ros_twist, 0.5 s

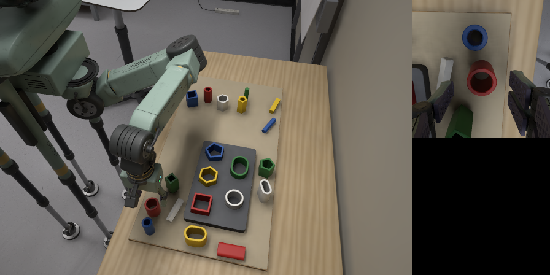R 515 -287 93, 0 0 -100, -100 3 0, 64. Base. Camera 724 -618 820, -10 61 -79, 98 17 0

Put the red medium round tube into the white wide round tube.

twist: {linear: {x: -0.003, y: 0.001, z: -0.048}, angular: {x: -0.02, y: -0.01, z: -0.06}}
gripper: {position: 0.054}
cmd_vel: {linear: {x: 0.000, y: 0.000}, angular: {z: 0.000}}
